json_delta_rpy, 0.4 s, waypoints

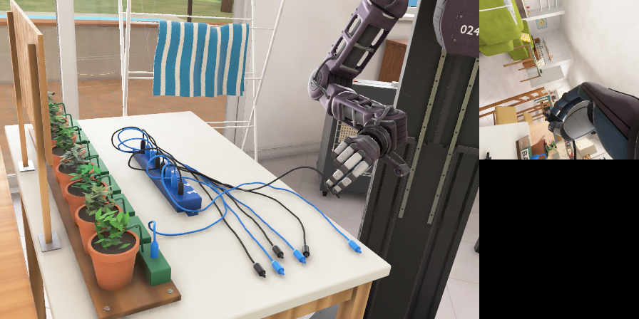R 401 -230 187, 49 -58 -65, 83 8 55, 8, tips 12 29 104, 20 49 105, 5 50 105, -9 36 47, -18 35 42. Base. Camera 1147 -227 536, -89 -21 -40, -27 96 9

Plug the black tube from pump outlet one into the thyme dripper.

{"arm": {"position": {"x": 12.0, "y": -22.8, "z": 12.5}, "rotation": {"roll": -15.4, "pitch": 2.2, "yaw": 9.2}, "grip": 0.00, "thumb": {"thumb_x": 1.1, "thumb_y": 18.3, "thumb_z": -7.0}, "index": {"index_x": -2.0, "index_y": -7.1, "index_z": -3.0}, "middle": {"middle_x": -0.5, "middle_y": -9.9, "middle_z": -4.3}, "ring": {"ring_x": -0.2, "ring_y": 0.2, "ring_z": -0.1}, "little": {"little_x": 0.3, "little_y": 0.0, "little_z": -0.1}}}
